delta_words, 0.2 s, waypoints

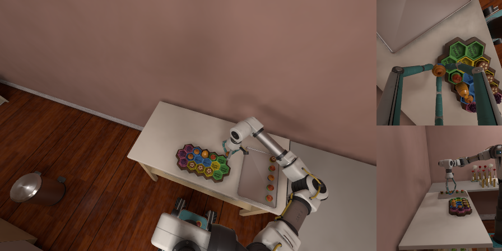R 248 977 383, 1 100 0, -99 1 -16, 33, tips 0 -24 199, 21 12 199, -18 10 199. Base. Camera 1087, 0 86 52, 100 1 0

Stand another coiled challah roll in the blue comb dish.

R left 116 up 19 near 8 tipleft 1 close 14t500502500i496498499m504499499 B500499500
